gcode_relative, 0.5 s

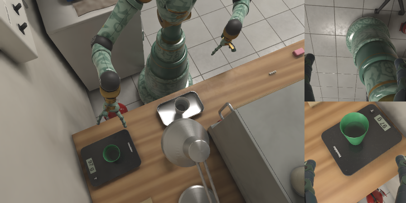R 431 -465 177, 56 -32 -76, -49 -87 0, 83, tips 0 -50 96, 0 49 97. L 249 151 17, 0 0 -100, 0 -100 0, 83, tips 0 50 96, 0 -49 97. Camera 663 -399 941, -31 13 -94, 40 92 -1

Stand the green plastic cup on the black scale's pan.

M2
